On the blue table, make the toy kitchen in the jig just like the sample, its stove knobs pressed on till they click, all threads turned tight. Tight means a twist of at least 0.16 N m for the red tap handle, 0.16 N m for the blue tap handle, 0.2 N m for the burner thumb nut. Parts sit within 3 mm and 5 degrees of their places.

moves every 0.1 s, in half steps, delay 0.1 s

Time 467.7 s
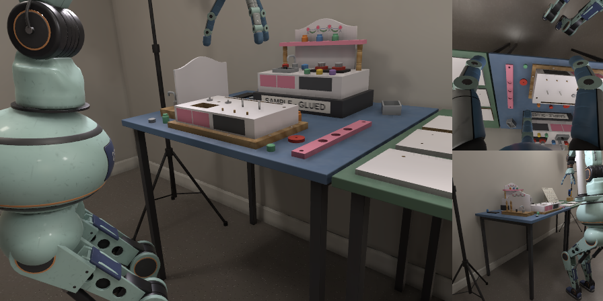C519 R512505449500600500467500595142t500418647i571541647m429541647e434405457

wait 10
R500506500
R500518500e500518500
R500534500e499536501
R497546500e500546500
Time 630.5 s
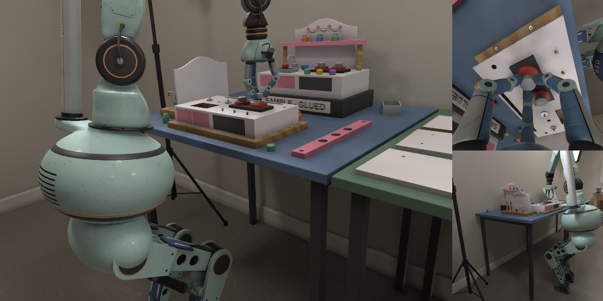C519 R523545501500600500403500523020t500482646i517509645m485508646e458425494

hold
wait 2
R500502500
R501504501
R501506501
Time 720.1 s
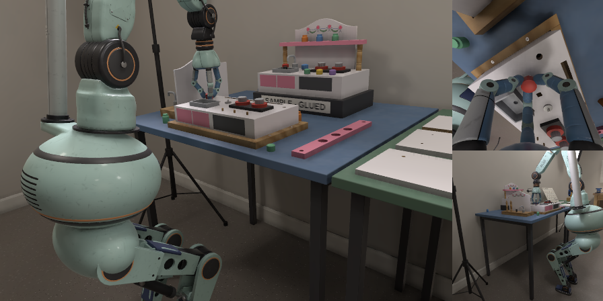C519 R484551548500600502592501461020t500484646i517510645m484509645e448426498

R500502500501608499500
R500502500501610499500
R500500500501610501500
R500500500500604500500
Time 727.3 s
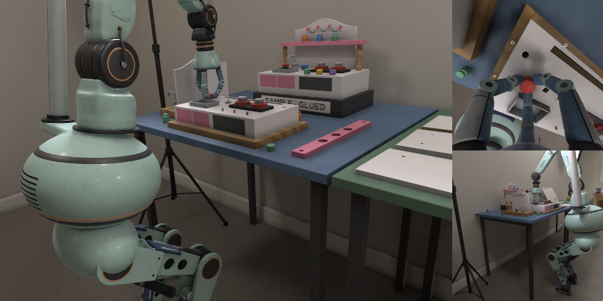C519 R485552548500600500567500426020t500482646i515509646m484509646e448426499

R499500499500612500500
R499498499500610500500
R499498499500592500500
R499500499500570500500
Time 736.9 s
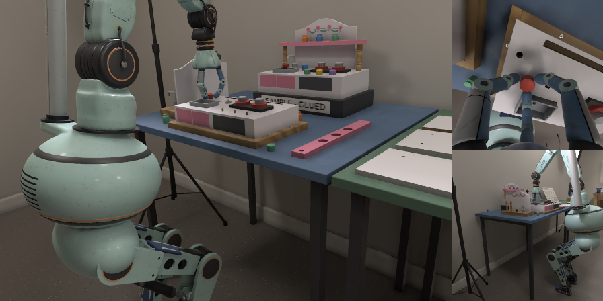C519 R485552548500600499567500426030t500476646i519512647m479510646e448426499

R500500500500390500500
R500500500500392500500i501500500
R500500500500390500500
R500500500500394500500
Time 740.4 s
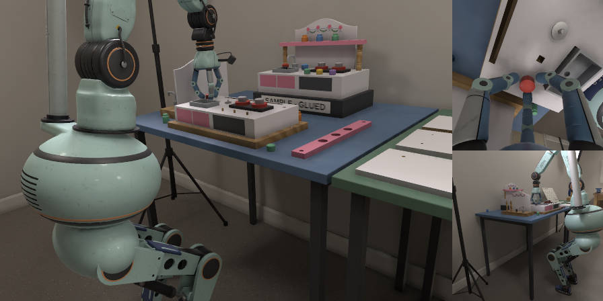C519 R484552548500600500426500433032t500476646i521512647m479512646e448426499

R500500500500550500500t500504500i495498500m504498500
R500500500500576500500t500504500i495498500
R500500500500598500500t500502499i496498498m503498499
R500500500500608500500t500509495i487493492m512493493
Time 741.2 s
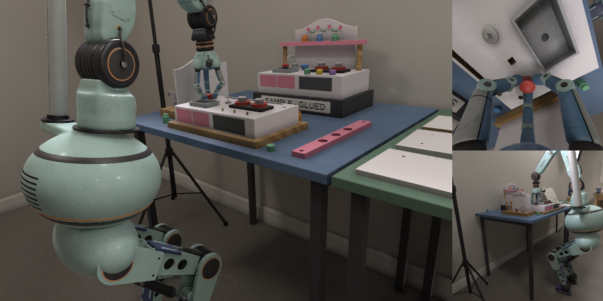C519 R484552548500600499410501544020t500482645i515508646m484510645e448426500

R500498500501608499500
R500498500501610499500
R501498499501612501500
R501498499501612501500
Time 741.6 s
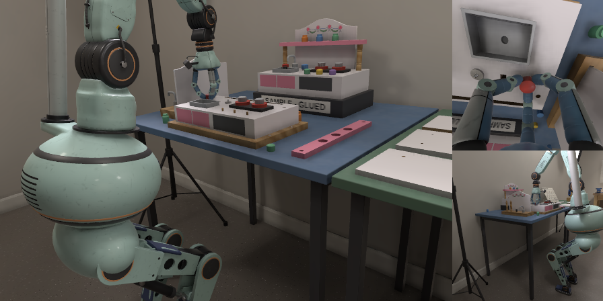C519 R484552548501600499472501596020t500482645i515508646m484510645e448426499

R501498499500610500500
R501498499500610500500
R501498499501608499500
R500498497501610499500
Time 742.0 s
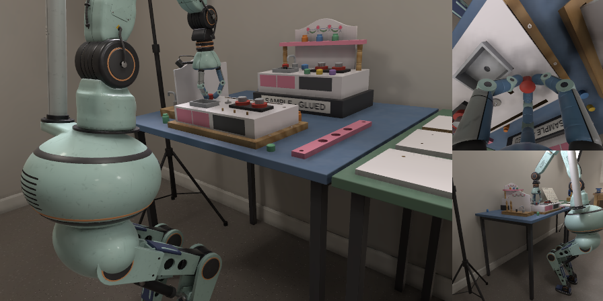C519 R484552548500600499552500585020t500482645i516508646m484510645e449427500

R500498497500612500500
R500498497501610501500i476490486m520485487
R500498497500608500500
R500498497500610500500
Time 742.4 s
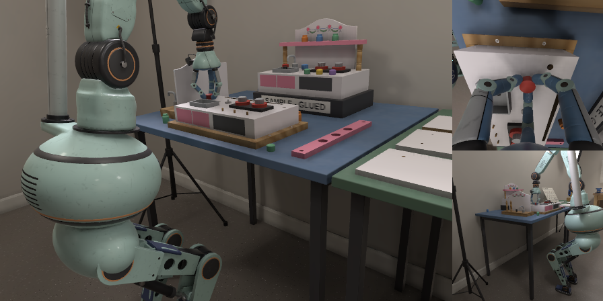C519 R484552548500600500598500519020t500482645i516508646m484510645e449426500

R500498497500612500500
R500498497500608500500
R499498499500608500500
R497498497501608499500
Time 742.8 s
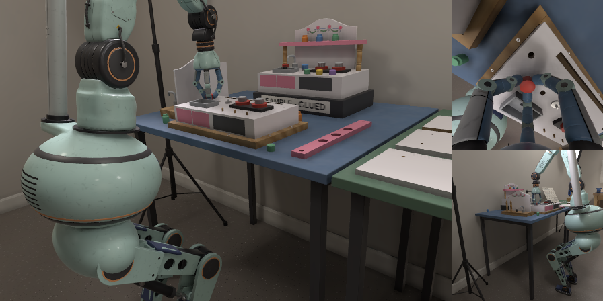C519 R485552548500600499580500440020t500482645i515508646m484509646e449427500

R497498497501608499500
R499498499500610500500
R499498499500606500500
R499498499500590500500
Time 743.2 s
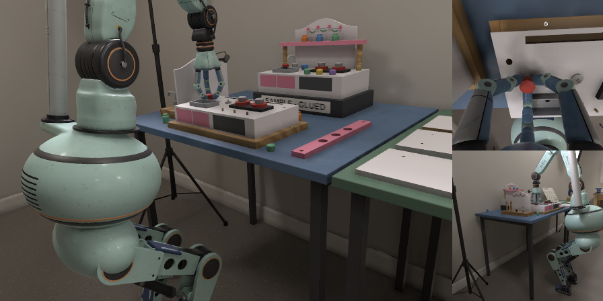C519 R485552548500600500510500400020t500482645i515509646m484509646e449426500

R499498499500568500500
R499498499500540500500
hold
hold
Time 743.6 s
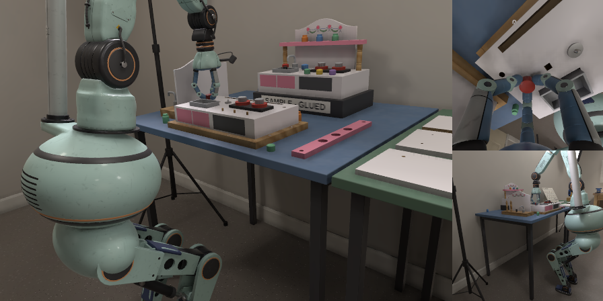C519 R485552548501600500459500409020t500482645i515509646m484509646e449426500

R499498499500494500500t500512494i483491490m516489490
R497498500500484500500t500504498i494497497m506496497
R497498500500460500500t500499500i501501500m499501500
R500498500500436500500t500497500i503502500m498502500
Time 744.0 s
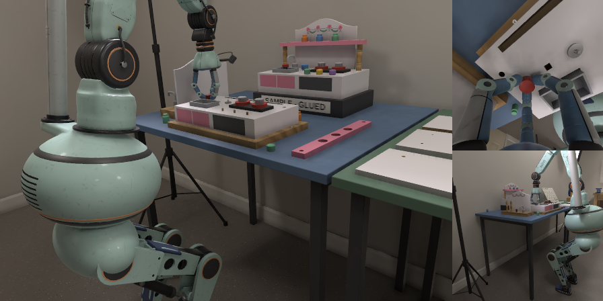C519 R485552548501600500463500407021t500481646i515509646m483508646e448426499

R500498500500414500500t500497500i503502500m497503500
R500498500499400501500
R500500500497394500500
R500502500500390500500t500499500i503501500m499501500
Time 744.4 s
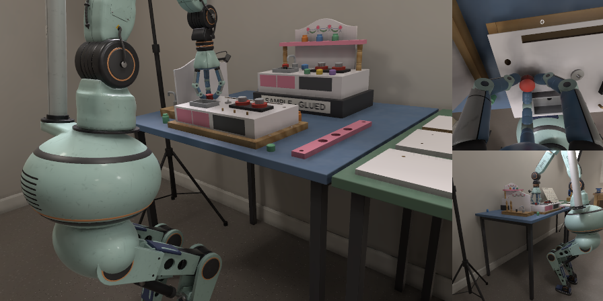C519 R484552548500600500523500403028t500477646i518511646m480511646e448426499

R500500500500392500500t500498500m499501500
R500500500500394500500t500498501m499501501
R500500500500390500500m499501501
R500500500500392500500
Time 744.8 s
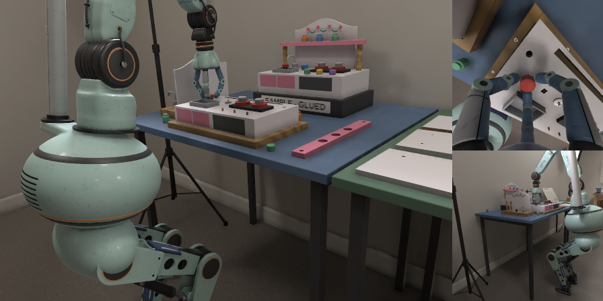C519 R484552548501600500587499451032t500476646i521512646m479512646e448426499

R500500500500390500500i501501500
R500500500499394501500
R500500500497392500500
R500500500499392499500
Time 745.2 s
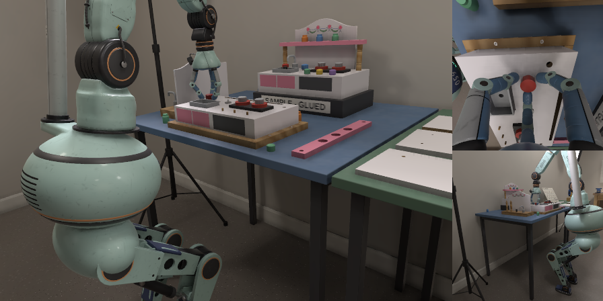C519 R484552548500600500595500530034t500475647i522513646m478512647e448426499

R500500500500392500500
R500500500500392500500
R500500500500390500500
R500500500499392501500
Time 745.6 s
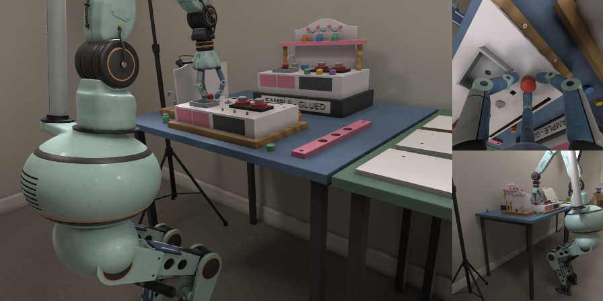C519 R484552548501600500543500590034t500475647i522513646m478512647e448426499

R500500500497392500500
R500500500499392499500
R500500500500392500500
R500500500500392500500
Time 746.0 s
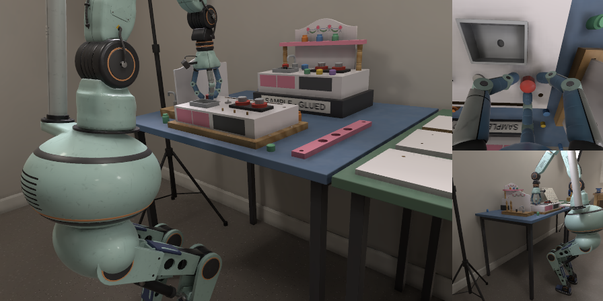C519 R484552548501600500463501593034t500475647i522513646m478512647e448426499

R500500500500390500500
R500500500500392500500
R500500500499390499500
R500500500499390499500
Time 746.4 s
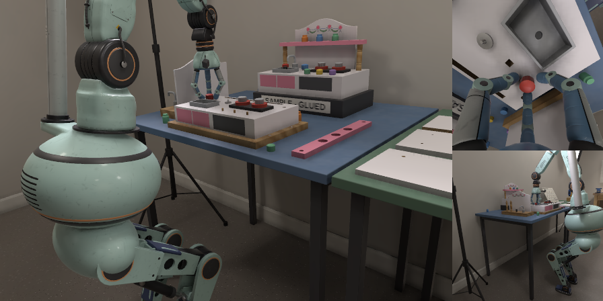C519 R484552548500600500407500537034t500475647i522513646m478512647e448426499

R500500500499392501500
R500500500499398501500
R500500500500410500500
R500500500501430499500
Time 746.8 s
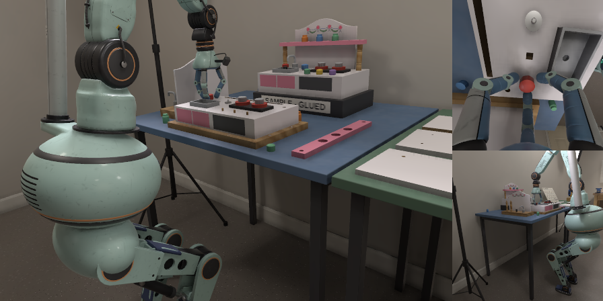C519 R484552548500600499409500458034t500475647i522513646m478512647e449426500

R500500500500460500500
hold
hold
R500500500501506499500t500505500i497498501m505497500
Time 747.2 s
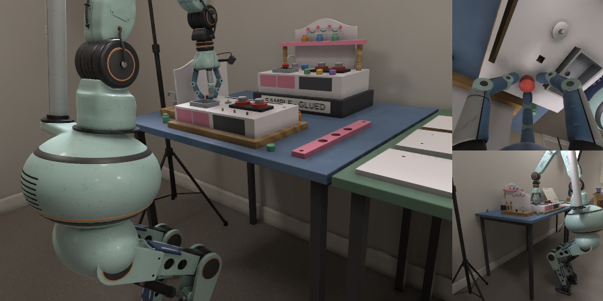C519 R484552548500600499428500431034t500475647i522513646m478512647e448426500

R500500500501514499500
R500500500500532500500t500505500i496497500m505497500
R500500500500550500500t500505500i495497500m505497500
R500500500500570500500t500501500i495497500m501500500
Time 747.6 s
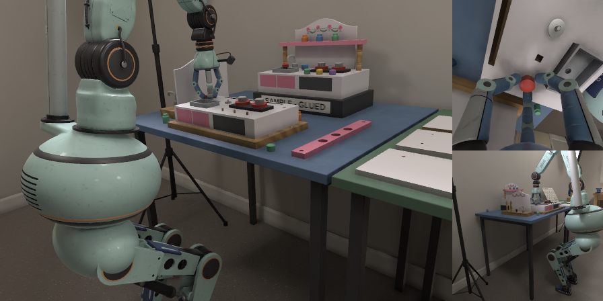C519 R484552548501600500420500440026t500479647i519511647m482510647e448426499

R501500499500582500500t500500499i498499500
R501500499500590500500t500512494i486492492m515491491
R500500500500590500500t500524487i474486482m528482480
R500500500501592501500t500530483i467481473m536477470
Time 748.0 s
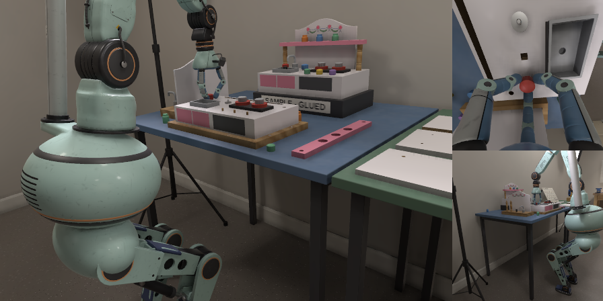C519 R485552548501600500400501495022t500481646i516509647m483511647e448426499

R500498500501592501500t500528483i467483474
R500498500500590500500
R500498500500590500500m533476472
R500498500500584500500
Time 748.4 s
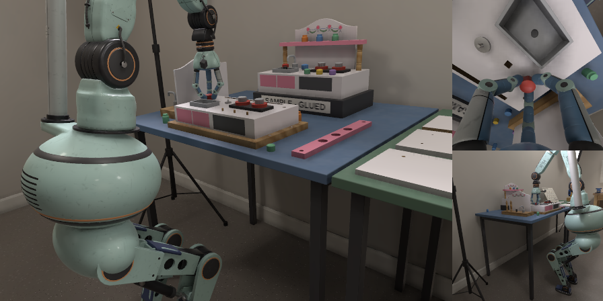C519 R485552548500600500420500561019t500483646i516508646m486511646e449426500

R500498500500580500500
R500498500500568500500
R500498500500560500500
R500498500500556500500t500525486i468486477m530477475
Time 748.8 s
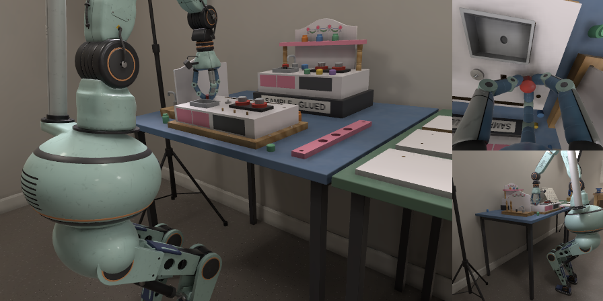C519 R484552548500600499468501595019t500483646i516508646m486511646e449427500

R500498500501554499500t500519490i474490484m524480482
R500498500501554499500
R501498499501554501500m524480482
R501498499501554501500t500522488i472487481m528478478
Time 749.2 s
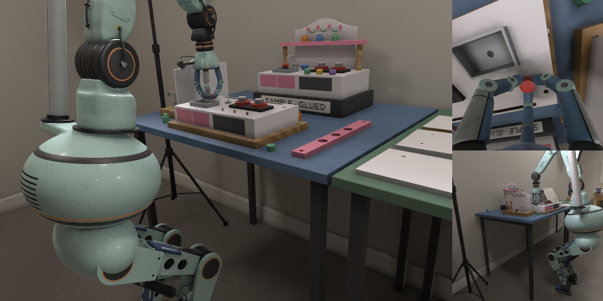C519 R484552548501600500509500600019t500483646i515509646m485510647e448426500

R501498499500554500500t500521489i473488482m526479480
R501498499500554500500t500523487i471486479m530478476
R501498499500554500500t500526485i468484476m533477473
R501498499500556500500t500527484i467483474m534477471
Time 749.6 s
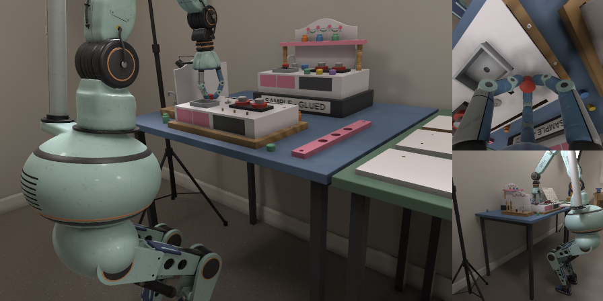C519 R484552548500600500548500588019t500483646i515509646m484509647e449426500

R501498499500554500500
R501498499500554500500
R500498497500554500500
R500498497501554499500
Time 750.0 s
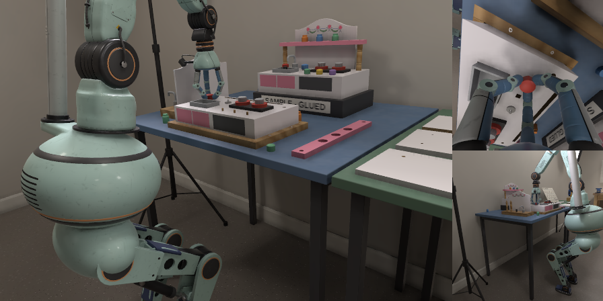C519 R484552548500600499580500560019t500483646i515509646m484509646e449427500

R500498497501556499500
R500498497500556500500
R501498499500552500500i464486473m531474471
R500498500500540500500
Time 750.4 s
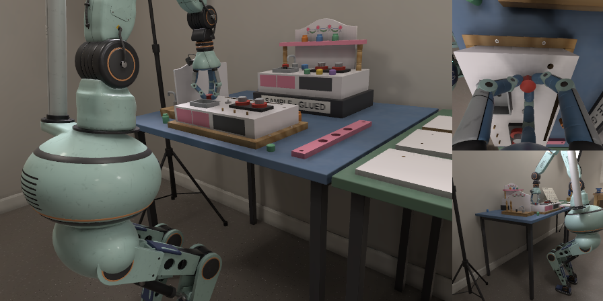C519 R484552548501600500597500523019t500483646i517506646m487512646e448426499

R500500500500494500500i462489473m529472472
hold
hold
hold
